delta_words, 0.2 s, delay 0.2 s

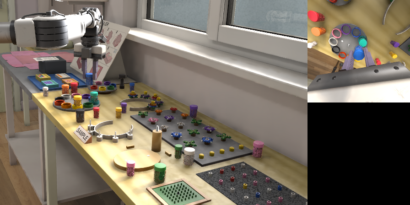R -228 369 1437, -1 100 -1, 97 1 -22, 29. Base. Camera 488, 2 31 95, 100 -5 0

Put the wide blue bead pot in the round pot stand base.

R right 7 down 37 away 41 tipaway 0 close 5
